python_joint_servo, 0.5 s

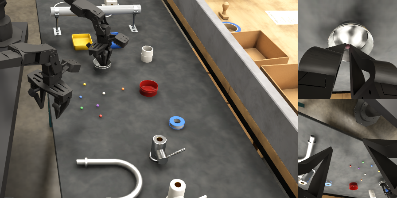R joints 44 1 104 0 75 -1, 314 -225 129, 0 0 -100, -70 71 0, 66. L joints 32 33 77 1 59 0, 508 186 21, 14 -10 -99, 53 85 -1, 8. Camera 384 -1267 977, 17 78 -61, 99 -14 9
right.servo_j([0.765, 0.010, 1.820, 0.002, 1.310, -0.013])
right.gripper.move(0.066)
left.servo_j([0.562, 0.582, 1.350, 0.010, 1.038, -0.004])
left.gripper.move(0.008)

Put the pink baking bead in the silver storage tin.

left.servo_j([0.562, 0.585, 1.352, 0.010, 1.031, -0.004])
left.gripper.move(0.023)
